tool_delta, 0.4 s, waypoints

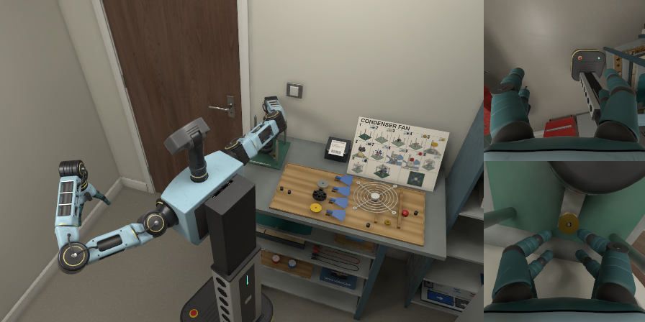R 117 1413 1716, 1 100 0, -100 1 9, 36, tips 19 -26 131, 19 27 131, -19 26 131, -19 -26 131. L -623 1143 956, 0 100 0, 64 0 77, 112, tips 19 66 131, 19 -66 131, -19 -66 131, -19 66 131. Base. Camera 1457, -2 69 73, 100 4 0

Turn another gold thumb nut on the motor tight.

R526518503496515500499t500500500i500499500m500500500r500500500 L500500500r500500500 B500500500
